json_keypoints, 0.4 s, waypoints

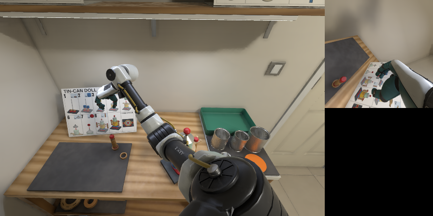R 617 -342 1049, 20 -6 -98, 69 72 10, 37, tips 15 21 125, 24 72 125, 6 73 125, -10 40 66, -21 40 59. Base. Head -51 39. Camera 53 -72 1510, 48 -60 -64, -78 -63 1
{"arm": {"points": [592.7, -334.8, 1166.3, 597.5, -362.1, 1046.1, 636.3, -321.3, 1051.7], "thumb": [14.8, 21.0, 124.6], "index": [23.7, 72.4, 125.4], "middle": [6.4, 72.7, 125.4], "ring": [-9.6, 40.0, 65.9], "little": [-21.4, 39.5, 59.4]}, "base": [0.0, 0.0, 0.000], "head": [-0.890, 0.682]}

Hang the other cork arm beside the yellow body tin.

{"arm": {"points": [570.7, -295.3, 1057.4, 556.7, -311.9, 936.0, 593.2, -268.8, 939.1], "thumb": [14.9, 20.9, 124.6], "index": [23.7, 72.0, 125.4], "middle": [6.5, 72.0, 125.4], "ring": [-9.6, 40.0, 66.0], "little": [-21.2, 39.5, 59.5]}, "base": [0.0, -0.2, 0.001]}
